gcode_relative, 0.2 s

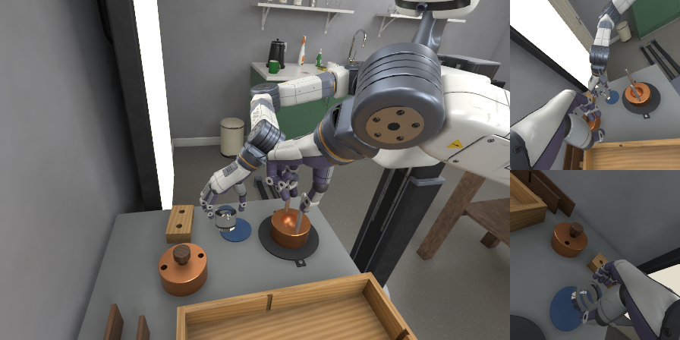R 586 108 69, 0 0 -100, 99 11 0, 68, tips 15 5 125, 21 88 125, 4 88 125, -12 89 122, -27 91 108. L 500 324 274, 0 0 -100, -34 94 0, 22, tips 15 -28 124, 23 -65 125, 6 -65 125, -10 -40 66, -22 -39 59. Camera 655 618 529, -22 -81 -54, -97 22 7

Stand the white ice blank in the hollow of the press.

T1 G91 G1 X0.2 Y-0.2 Z-4.9 A0.0 B0.0 C0.0 S68.3
T2 G91 G1 X0.0 Y0.0 Z0.0 A0.0 B0.0 C0.0 S21.9
